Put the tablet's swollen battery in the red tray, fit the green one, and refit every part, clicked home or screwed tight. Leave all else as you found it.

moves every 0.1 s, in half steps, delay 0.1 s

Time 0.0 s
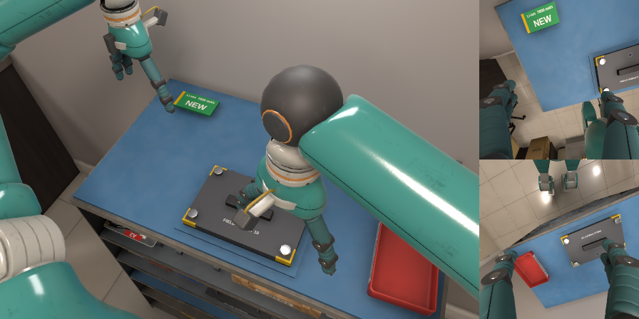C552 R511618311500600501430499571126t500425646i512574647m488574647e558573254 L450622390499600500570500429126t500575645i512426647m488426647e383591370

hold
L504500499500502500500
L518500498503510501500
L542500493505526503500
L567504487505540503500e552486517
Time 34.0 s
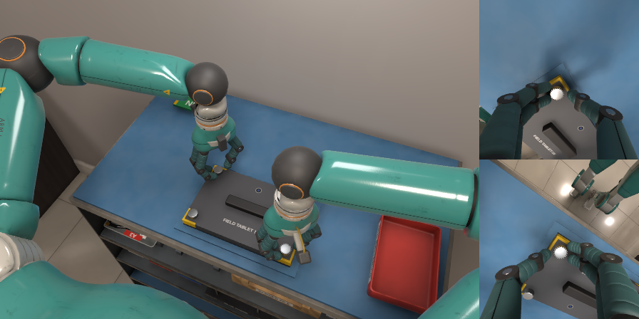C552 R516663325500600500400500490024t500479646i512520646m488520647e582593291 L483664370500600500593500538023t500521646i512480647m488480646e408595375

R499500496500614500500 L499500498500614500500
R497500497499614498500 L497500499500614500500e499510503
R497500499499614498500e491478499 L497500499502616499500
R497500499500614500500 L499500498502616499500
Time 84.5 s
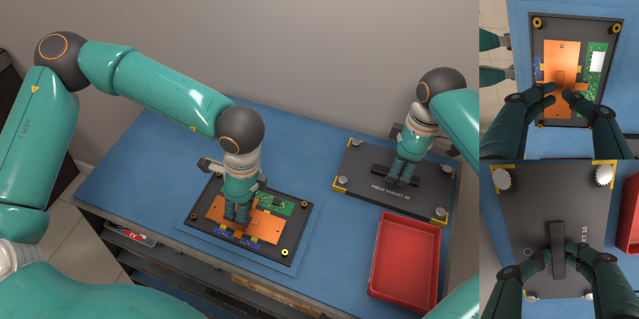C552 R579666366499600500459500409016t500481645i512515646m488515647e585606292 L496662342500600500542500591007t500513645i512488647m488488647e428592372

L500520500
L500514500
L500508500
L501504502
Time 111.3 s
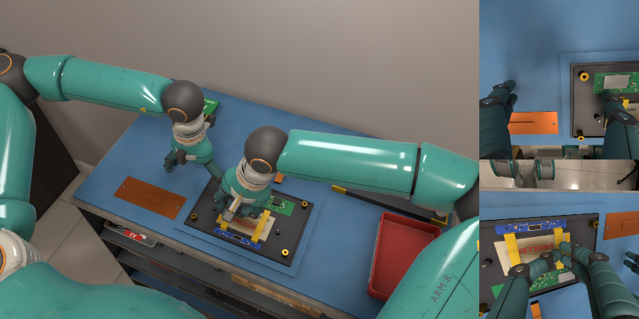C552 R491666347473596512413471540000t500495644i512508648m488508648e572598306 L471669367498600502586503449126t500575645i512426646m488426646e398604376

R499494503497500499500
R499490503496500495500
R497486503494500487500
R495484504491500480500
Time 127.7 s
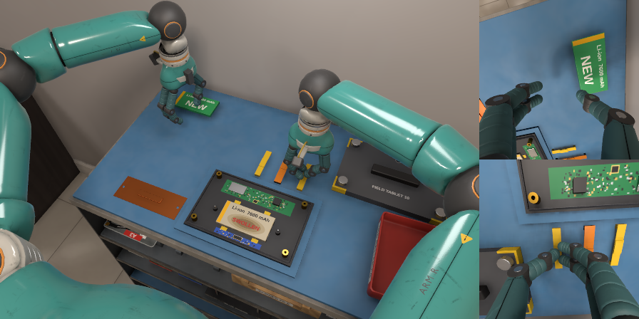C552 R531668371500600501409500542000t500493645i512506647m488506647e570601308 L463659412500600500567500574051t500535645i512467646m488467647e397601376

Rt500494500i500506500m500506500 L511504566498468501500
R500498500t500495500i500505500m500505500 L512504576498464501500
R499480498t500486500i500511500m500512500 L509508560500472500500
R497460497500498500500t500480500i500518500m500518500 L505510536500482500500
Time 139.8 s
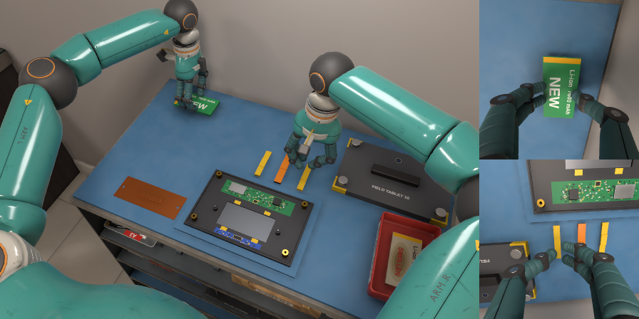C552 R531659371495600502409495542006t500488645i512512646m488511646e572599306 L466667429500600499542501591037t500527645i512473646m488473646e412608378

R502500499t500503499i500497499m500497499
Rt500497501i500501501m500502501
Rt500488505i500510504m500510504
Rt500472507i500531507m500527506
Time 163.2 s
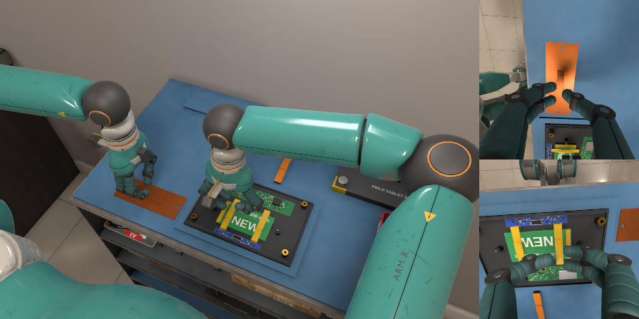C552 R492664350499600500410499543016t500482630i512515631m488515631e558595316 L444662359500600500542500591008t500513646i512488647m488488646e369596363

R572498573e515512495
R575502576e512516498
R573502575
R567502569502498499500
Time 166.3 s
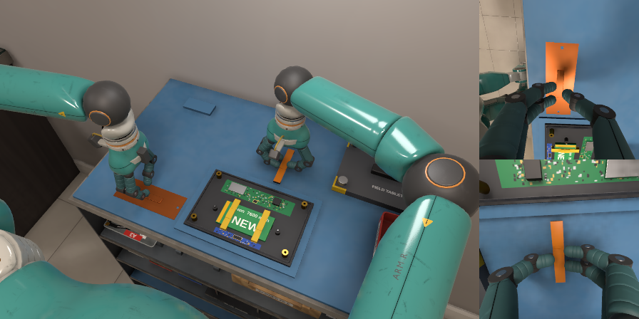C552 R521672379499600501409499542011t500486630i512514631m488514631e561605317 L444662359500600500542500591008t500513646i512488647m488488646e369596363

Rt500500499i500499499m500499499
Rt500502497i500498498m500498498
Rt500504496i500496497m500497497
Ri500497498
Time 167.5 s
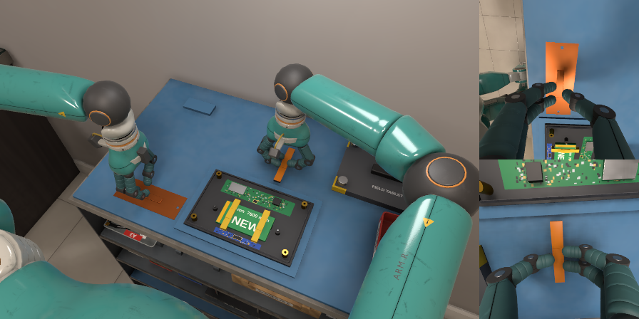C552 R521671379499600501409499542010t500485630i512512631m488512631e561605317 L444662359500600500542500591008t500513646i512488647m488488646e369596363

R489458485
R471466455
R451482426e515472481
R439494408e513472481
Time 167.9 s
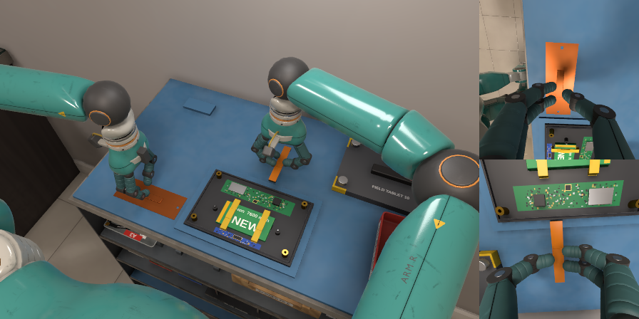C552 R516664372499600501409499542010t500485630i512512631m488512631e562601315 L444662359500600500542500591008t500513646i512488647m488488646e369596363

R435498403e508476485
R438498407e499480492
R445502415497502499500e495484497
R462508443e494492502
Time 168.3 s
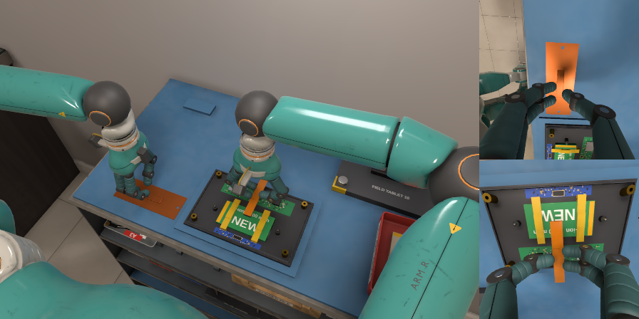C552 R502663352499600501409499542010t500485630i512512631m488512631e564595311 L444662359500600500542500591008t500513646i512488647m488488646e369596363

R481516473e497500503
R492516490
R497508497
hold
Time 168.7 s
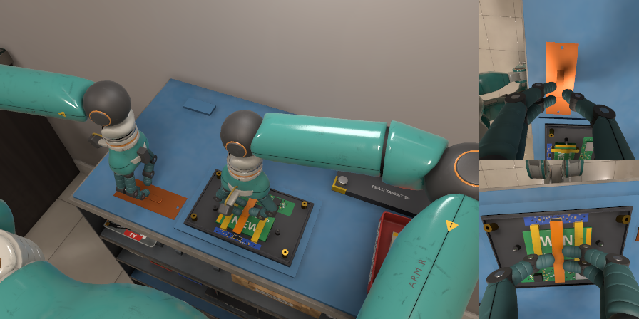C552 R498666345500600500410500543010t500485630i512512631m488512631e563594312 L444662359500600500542500591008t500513646i512488647m488488646e369596363

hold
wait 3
R500506500
R499514498
R499516498498498501500
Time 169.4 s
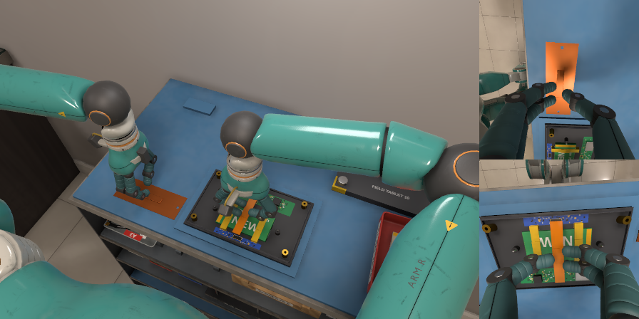C552 R498667345500600500409500543010t500485630i512512631m488512631e563595312 L444662359500600500542500591008t500513646i512488647m488488646e369596363

R500512500
R500510500
R500506500
R500504500
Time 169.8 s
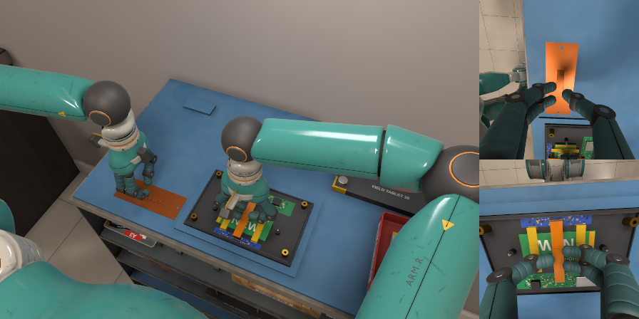C552 R498669345499600499409500542010t500485630i512512631m488512631e563597313 L444662359500600500542500591008t500513646i512488647m488488646e369596363

R500502500
hold
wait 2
R500504500t500507496i500494496m500494496
R500508500t500508496i500493496
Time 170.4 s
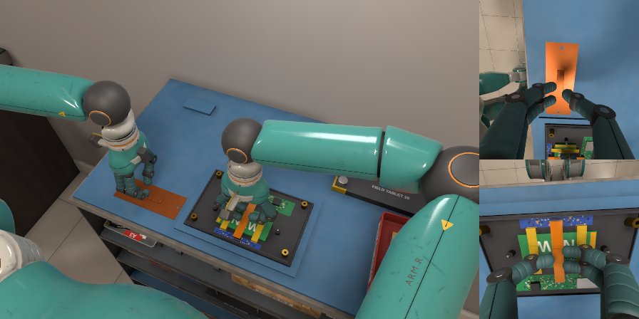C552 R498670345499600499409500542010t500485630i512512631m488512631e563597313 L444662359500600500542500591008t500513646i512488647m488488646e369596363

R500512500
R500514500m500494497
R500516500
R500518500
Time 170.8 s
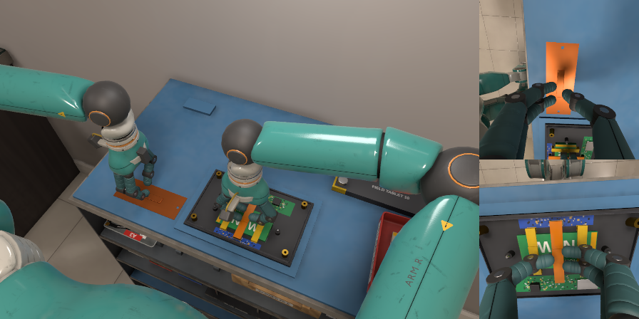C552 R498671345499600499409500542010t500485629i512512630m488512630e563597313 L444662359500600500542500591008t500513646i512488647m488488646e369596363

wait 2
R500510500
R500502500
R500498500
R500494500
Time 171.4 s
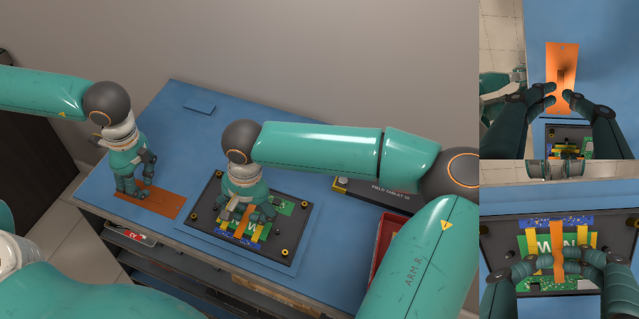C552 R498671345499600499409500542010t500485630i512512630m488512630e563597313 L444662359500600500542500591008t500513646i512488647m488488646e369596363

R500494500
R500492500t500509495i500492496m500492496
hold
hold
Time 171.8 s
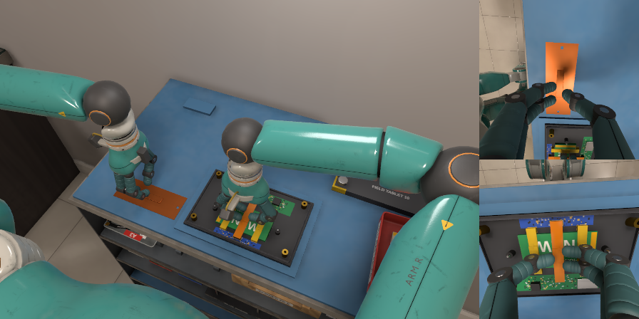C552 R498670345499600499409500542010t500485630i512512631m488512631e563597313 L444662359500600500542500591008t500513646i512488647m488488646e369596363

hold
R500498500t500505497i500496498m500496498 L500506500
R500502500t500500499i500500499m500500499 L500514500
Rt500498500i500502500m500502500 L500522500
R500498500t500497500i500503500m500503500 L503528501
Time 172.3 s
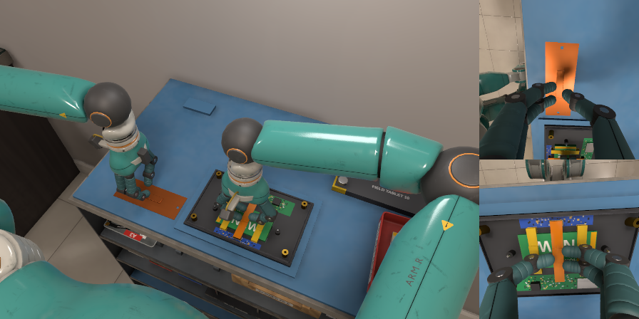C552 R498670345499600499409500542010t500485631i512512631m488512631e563597313 L444663359500600500542500591008t500513646i512488647m488488646e369597363

R500496500t500496500i500505500m500505500 L503526501
R500490500 L500520500
R500474500t500493500i500509500m500509500 L500514500
R500460500500498500500t500494499 L500508500
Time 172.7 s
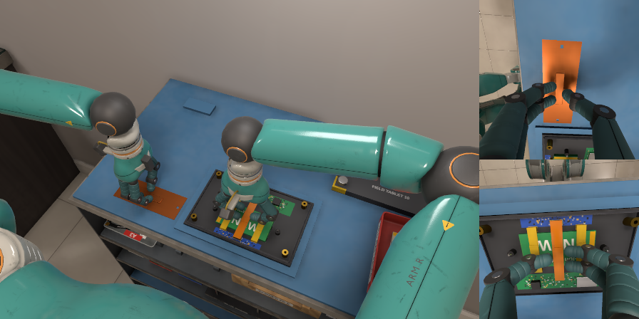C552 R498669345499600499409500542017t500481631i512516631m488516631e563597313 L444669359500600500542500591008t500513646i512488647m488488646e370598364

R503460503500486500500 L500504500
R504468505500470500500e500486494 Lt500495500i500505500m500504501
R502482506500446500500e499494498 L500502500i500506500
R502494506501422502500e501512504 Lt500494500i500506499m500505500
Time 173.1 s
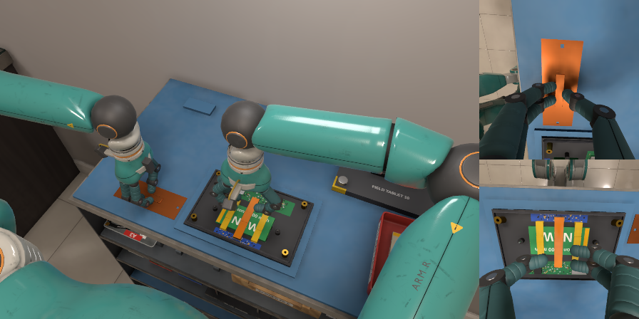C552 R498661346499600499405500531030t500476630i512523631m488523631e563593311 L444670359500600500542500591006t500512646i512489647m488489647e370599364

R502500506501410502500 Lt500499499i500503499m500502499
R504500505502404499500 Lt500495498i500506498m500505498
R504500505502402499500e501512504 Lt500491496i500508497m500508497
R502500506501406502500 Lt500489495i500510496m500509496
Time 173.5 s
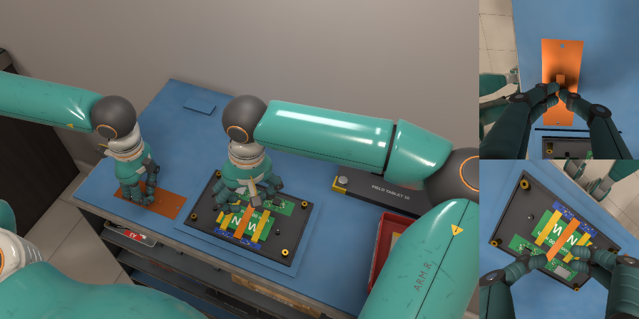C552 R499660347500600499406500466031t500475630i512523631m488523631e564597312 L444670359500600500542500591000t500507645i512493647m488493646e370599364

R502502506501416502500
R501502504502430499500
R501500504502450499500
R501500502500470500500
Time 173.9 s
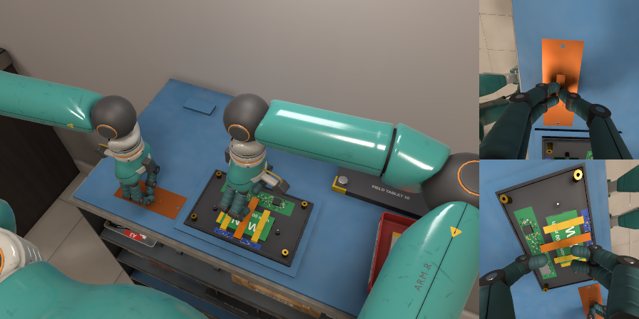C552 R499660348500600500444500417031t500475630i512523631m488523631e565600313 L444670359500600500542500591000t500507645i512493647m488493647e370599364

R501502502500484500500e501494497
R501502502500492500500
hold
hold
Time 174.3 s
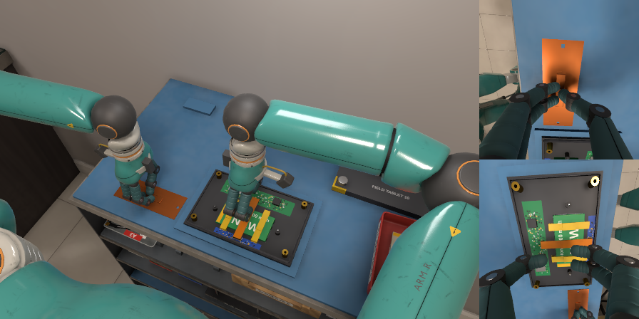C552 R499660348500600500458500409031t500475630i512523631m488523631e564600313 L444670359500600500542500591000t500507645i512493647m488493647e370599364

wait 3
Rt500499503i500502502m500502502
Rt500488511i500512510m500512510
Rt500470517i500531516m500531516
Rt500459514i500539514m500539514
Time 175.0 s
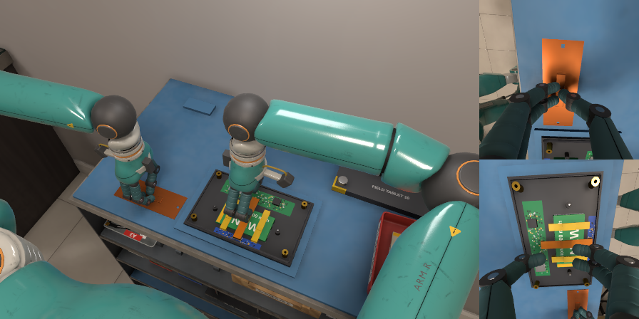C552 R499660348500600500458500409044t500469637i512530637m488530637e564600313 L444670359500600500542500591000t500507645i512493647m488493647e370599364

Rt500463505i500534506m500534506
Rt500476499
Ri500512499m500512499
Ri500507499m500507499
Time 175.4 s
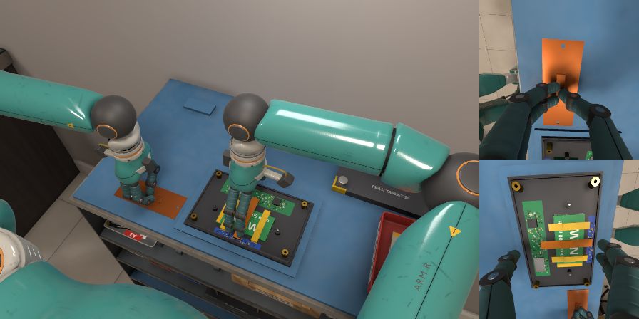C552 R499660348500600500458500409124t500427646i512568648m488568648e564600313 L444670359500600500542500591000t500507645i512493647m488493647e370599364

hold
R509494501t500509500i500491500m500491500 L500500500
R523486505t500512500i500488500m500488500 L500498500
R550484511t500511499m500489499 L500492500
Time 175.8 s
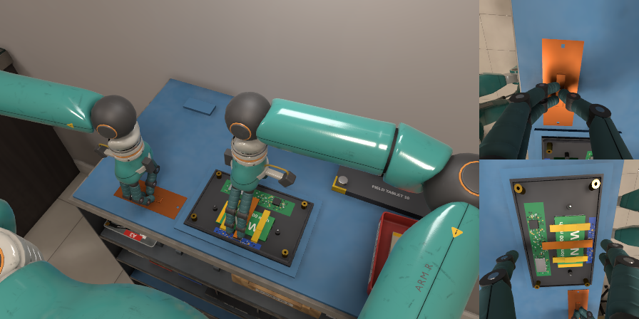C552 R501659349500600500458500409122t500430646i512568648m488568647e565600312 L444670359500600500542500591000t500507645i512493647m488493647e370599364

R580492518t500509499i500491499m500490499 L500486500
R602500524t500507500i500490500m500489500 L503476497
R611502525t500506500i500489499m500488500 L507460496
R614500526t500506500i500489500m500488500e543506452 L530458490
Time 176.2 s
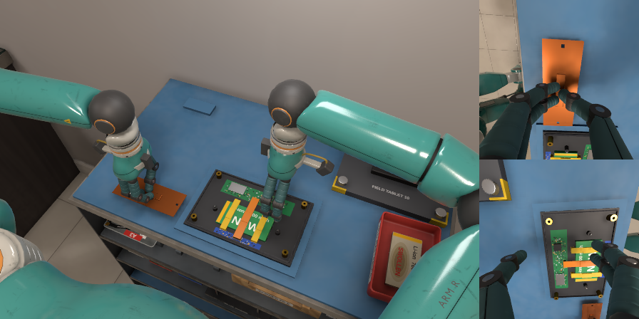C552 R519658353500600500458500409097t500441646i512555647m488555647e574601305 L444666359500600500542500591000t500507645i512493647m488493647e370598364

R612500527t500507500i500489500m500488500e536502457 L567474478e571480532
R612500527t500507500i500488500m500488500e530506463 L593490470e606478541
R616502526t500508500i500488500m500488500e525506467 L608498465
R614502526t500509500i500488500m500488500 L614502463
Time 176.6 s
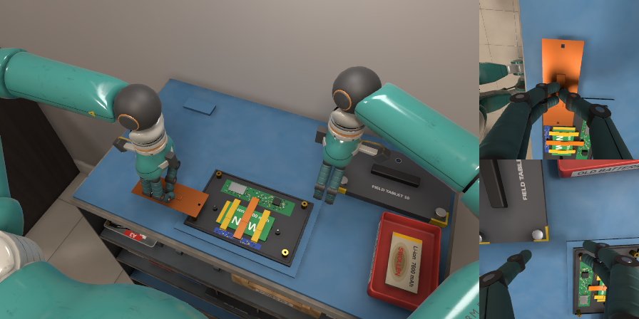C552 R545658359500600500458499409075t500449646i512542647m488540647e582603296 L460661354500600500542500591000t500507645i512493647m488493647e384594369

R612500527502502499500t500509500i500488500m500488500 L614502461
R607500526t500509500i500488500m500488500 L608502463
R600500524t500511500i500489500m500495500 L602502465499502498500
R580506518t500512500i500495500m500495500 L583502471e589496490
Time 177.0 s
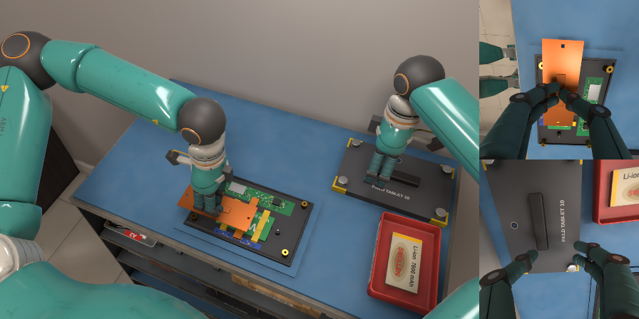C552 R569657364500600500458500409051t500460646i512528647m488527647e585605292 L485661346499600500542500591000t500507645i512493647m488493647e413593374

R548510512t500512500i500496500m500497500 L557500481
R523510505t500505500i500499500m500499500 L530500490
R509506503500500500500t500503499i500495499m500495499 L513500496
R503502501t500504500i500499500m500499500 L506500498
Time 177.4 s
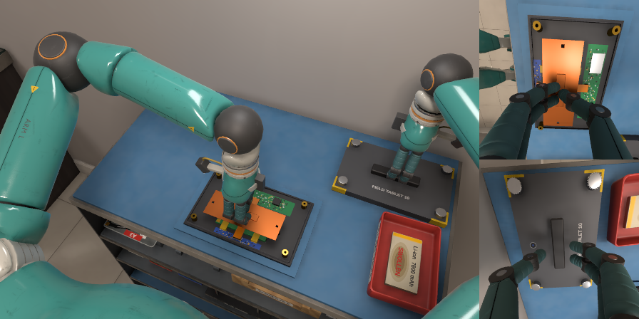C552 R579659366500600500458500409036t500471646i512524647m488524647e585607293 L496662342500600500543500590000t500507645i512493647m488493647e427592373

Rt500503499i500498499m500498499
Rt500507499i500496499m500496499
Rt500501500i500501500m500499500
Rt500504500i500498500m500498500
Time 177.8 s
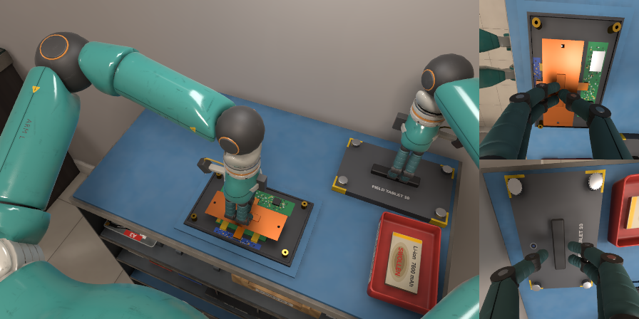C552 R579659366500600500458500409028t500476645i512520646m488521646e585607293 L496661342500600500543500590000t500507645i512493647m488493647e428592372

Rt500500501i500503501m500503501
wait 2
Rt500499500 L500508500
L497514499
L497514499
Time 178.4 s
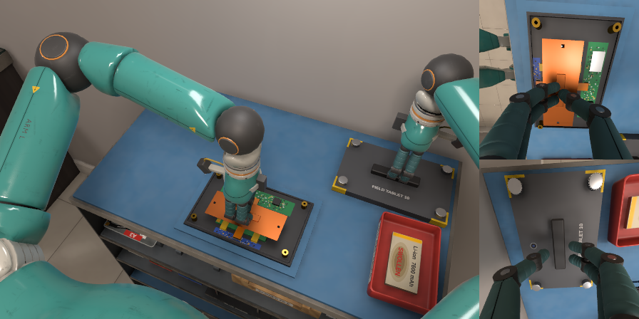C552 R579659366500600500458500409029t500476646i512523647m488523647e585607293 L496662342500600500543500590000t500507645i512493647m488493646e428593373

L500512500
L500510500
L500508500
L500506500
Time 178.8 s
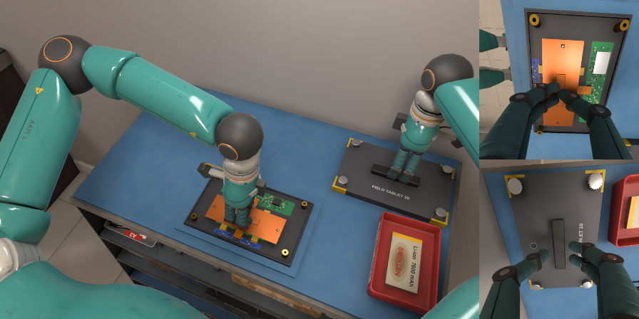C552 R579659366500600500458500409030t500476645i512523647m488523647e585607293 L496665342500600500543500590000t500507645i512493647m488493646e428594373

L500504500
hold
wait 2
R500514500 Lt500491496i500508497m500507497
R500526500 L500500500t500497498i500502498m500502498
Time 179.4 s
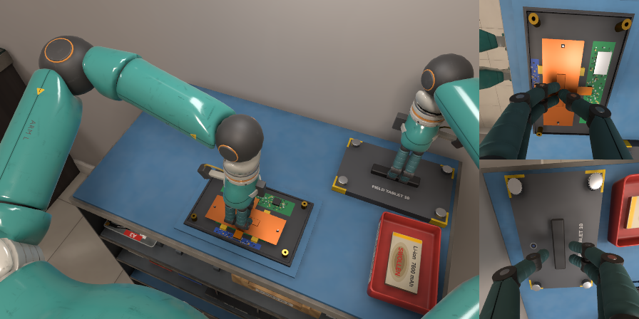C552 R579659366500600500458500409030t500476645i512523647m488523647e585607293 L496666342500600500543500590000t500507645i512493647m488493646e428594373

R500524500 L500498500t500504500i500496500m500496500
R500518500 L500494500t500505500
R500514500 L500478500t500514500i500486500m500487500
R500508500 L500458500i500488500m500489500
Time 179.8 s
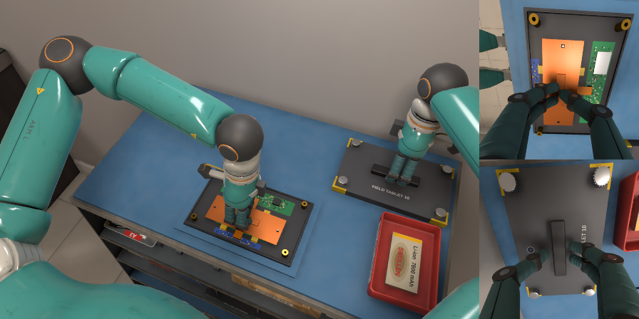C552 R579664366500600500458500409030t500476645i512523647m488523647e586610292 L496665342500600500543500590001t500510645i512491646m488491646e428594373

R500504500 L500442500t500508500i500491500
Rt500504500i500496500m500496500 L502438506500502500500
Rt500505500i500495500m500495500 L512448530500518500500i500499500
Rt500505500i500495500m500495500 L523466558500538500500
